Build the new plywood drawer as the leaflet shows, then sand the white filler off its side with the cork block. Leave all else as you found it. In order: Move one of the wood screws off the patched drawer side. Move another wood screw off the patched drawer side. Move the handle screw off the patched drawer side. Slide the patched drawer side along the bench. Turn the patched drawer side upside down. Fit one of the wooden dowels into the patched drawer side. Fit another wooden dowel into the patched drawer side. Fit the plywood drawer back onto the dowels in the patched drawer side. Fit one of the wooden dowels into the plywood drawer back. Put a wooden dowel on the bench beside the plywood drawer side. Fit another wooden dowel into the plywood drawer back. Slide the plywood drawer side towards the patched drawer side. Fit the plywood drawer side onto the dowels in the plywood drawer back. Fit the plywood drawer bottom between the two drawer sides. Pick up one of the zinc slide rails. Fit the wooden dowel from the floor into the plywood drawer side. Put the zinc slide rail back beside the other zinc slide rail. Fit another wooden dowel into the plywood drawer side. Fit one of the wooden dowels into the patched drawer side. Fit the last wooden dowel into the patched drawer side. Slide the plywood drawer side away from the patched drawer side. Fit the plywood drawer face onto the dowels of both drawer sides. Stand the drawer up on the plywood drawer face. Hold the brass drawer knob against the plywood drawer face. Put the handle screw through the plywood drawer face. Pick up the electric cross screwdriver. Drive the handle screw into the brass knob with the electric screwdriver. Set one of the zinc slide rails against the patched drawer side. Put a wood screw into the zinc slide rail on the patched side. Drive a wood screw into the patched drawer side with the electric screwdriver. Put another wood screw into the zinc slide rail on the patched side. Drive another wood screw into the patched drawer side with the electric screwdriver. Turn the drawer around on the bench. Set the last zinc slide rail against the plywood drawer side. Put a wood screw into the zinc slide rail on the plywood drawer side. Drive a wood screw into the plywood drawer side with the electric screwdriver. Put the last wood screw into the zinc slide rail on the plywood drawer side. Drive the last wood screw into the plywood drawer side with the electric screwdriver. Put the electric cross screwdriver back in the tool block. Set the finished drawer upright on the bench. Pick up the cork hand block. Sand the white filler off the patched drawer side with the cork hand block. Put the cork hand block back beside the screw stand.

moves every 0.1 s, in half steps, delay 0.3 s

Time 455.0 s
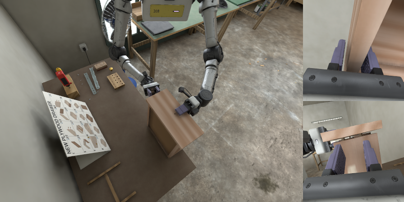C558 R513659362525450417405506468038e446669458 L538650327416500445500600500036e604642429

L523500515
L543500528
L555502534e562512531
L552500534e558510532
L531500522e534506520
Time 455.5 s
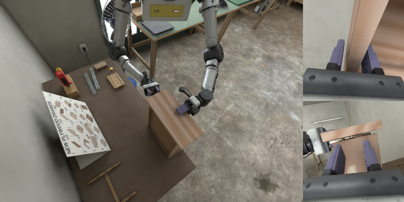C558 R513659362525450417405506468038e446669458 L539650328416500445500600500036e606643430

hold
hold
hold
L499488518
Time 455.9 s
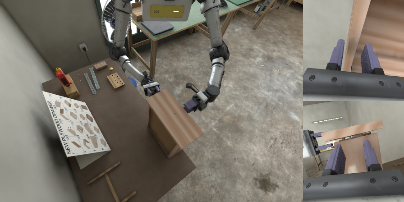C558 R513659362525450417405506468038e446670458 L549650335416500445500600500036e617645436

L494474539
L491460562
L489448570
L493442548
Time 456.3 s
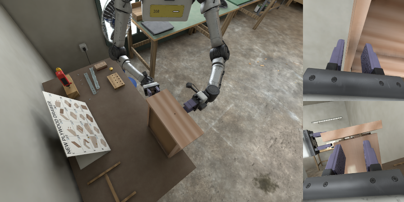C558 R513659362525450417405506468038e446670458 L549649336416500445500600500036e618645437

L498440511e537456486
L504440465e507454465
L510442436e484460455
L510452436e474470457
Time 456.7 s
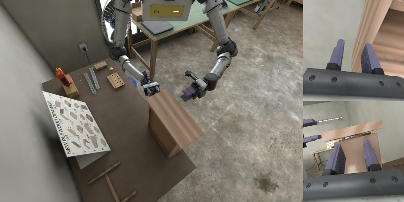C558 R513659362525450417405506468038e446670458 L547639348417500445500600500036e631641442

L509466448e479476468
L505482474
L503494490
hold
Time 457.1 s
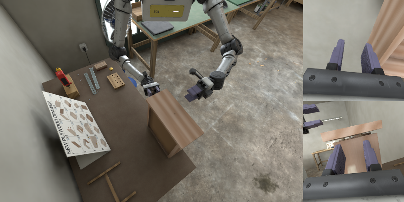C558 R513659362525450417405506468038e446670458 L548627338416500445500600500036e629633433

hold
hold
hold
L498502501
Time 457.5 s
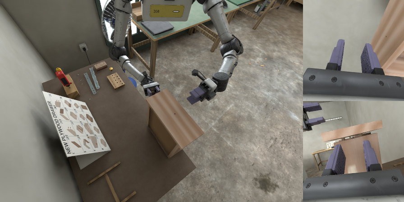C558 R513659362525450417405506468038e446670458 L549625334416500445500600500036e628631431

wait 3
B500500495
B500500482
L498500501 B500500464
B500500448
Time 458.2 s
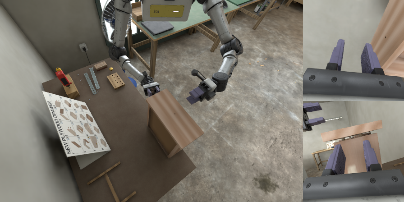C558 R513659362525450417405506468038e446670458 L549625335416500445500600500036e628631431

B500500440
B500500438
B500500444
B500500457
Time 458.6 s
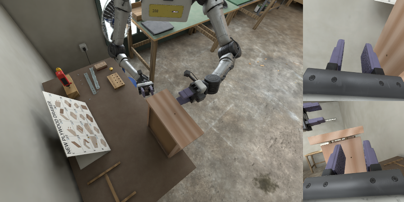C558 R500659364517450415403506477038e442670466 L533625333412500453500600500036e620631422

B500500475
R503500500500502500500
hold
hold
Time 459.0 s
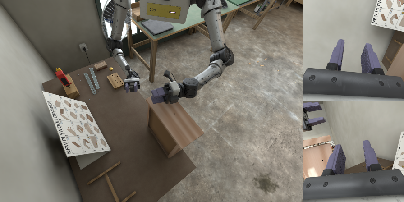C558 R477659370503450413400506494038e436670480 L504625334405500469500600500036e606631407

hold
hold
R510490490516500501462 L512504489515500497464
R521480482530500503500 L525508479528500494500
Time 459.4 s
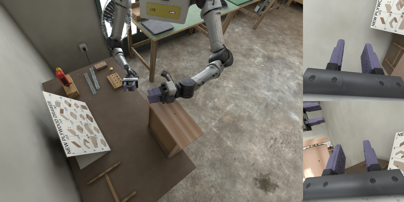C558 R475659371501450413400506496038e437670482 L503625335405500470500600500036e604631406

R527478483528498501500e561522525 L527506480526500495500
R519484489521498502500e568522525 L519506486519500496500
R511490492518500501500e570518521 L512506489518500497500
R511488492518500501500e568514515 L512504489518498497500
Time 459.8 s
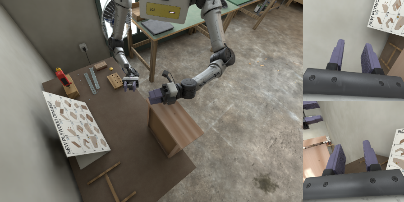C558 R477657368501460408400505497033e440672484 L505626333405505470502599510036e606628405

R511486492516500501500 L515504487516498495500
R511486492516498501500e518502494 L516504488516498495500
R512484489517498503500e478492477 L513504491516498495500
R515484489518498501500e440482462 L512504489516498495500
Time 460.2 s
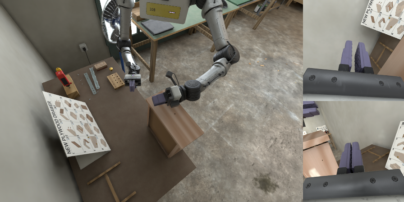C558 R480654366502474403400505497000e455675488 L508627330405511471504597524006e608623403

R520480483528500501500e404464429 L520506480525496494500
R529472476542498504500e392440393 L531512472538490492500
R538468470554498505500e423428378 L541510465546486488500
R545464467564496505500e470424371 L546512461554480485500
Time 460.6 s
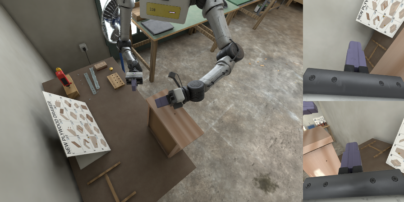C558 R483650364503486401400505496000e452674484 L511628327406518471507593536000e610618401

R555464467574496506500e507420364 L550516461560474483500
R561470465576496506500 L552516459560468483500
R566478464575496507500 L551514458558462485500
R568488465574496506500 L550514461555458484500
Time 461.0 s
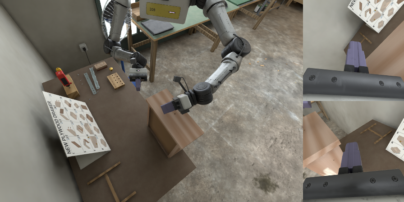C558 R489645359504516401400503497000e436660460 L518630322410532471508579561000e611607398

R568496465574496506500 L548514464554456485500
R566502464570496504500 L544512465547454486500e469448488
R564504468562498504500 L541512468541454488500
R551512478550498503500e577418453 L539512469537452490500
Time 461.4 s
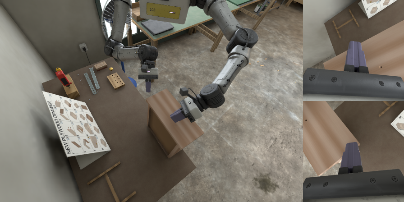C558 R504639350504570429400500495000e449643434 L530634312424557469493541591000e608594395

R532526486531498502500e546450471 L542516469539450489500
R512524493516500501500 L534518475532456489500
R503512498 L518526484518472494500
L510526493508486497500
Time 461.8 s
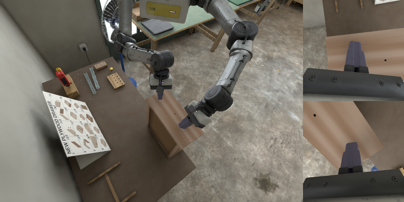C558 R518640344503594467400500492000e469623420 L539637305441574467463512592000e602586392

L503514500
hold
hold
R499502498 L500502500
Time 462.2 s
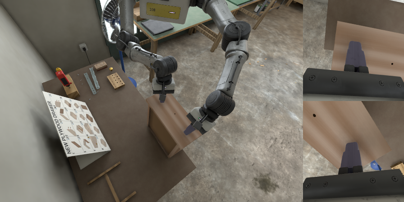C558 R519643343502597474400500492000e472620419 L545641301452582467443500582000e595587391

R499512498 L500512500
R500520497 L502522499
R500522500 L501524502
R500518500 L501520502
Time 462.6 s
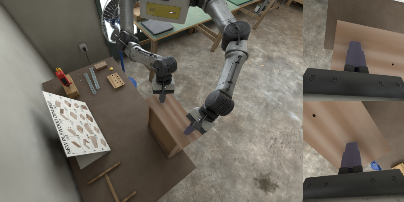C558 R519643343502597474400500492000e472620419 L545642301453582467443500582000e595587391

R498520501 L501524504502502499500
R498524504 L500528507
R498524504 L500528507
hold
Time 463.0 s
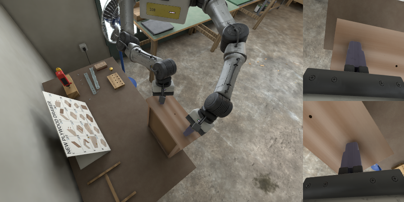C558 R519646342502596474400500492000e472622419 L545645301453582467443501582000e595589391

hold
R496528505501502502500 L502532509
R495534506 L503538510
R493538508 L501544512502500499500e494512502
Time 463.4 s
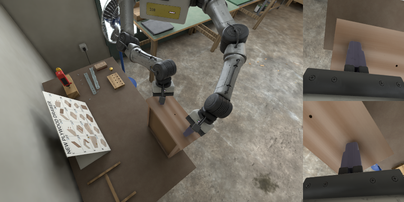C558 R520647342502596474400500492000e472622420 L545645301452582467444500583000e595590391

R492542509 L502548513e493516500
R492542509
L503546515
hold
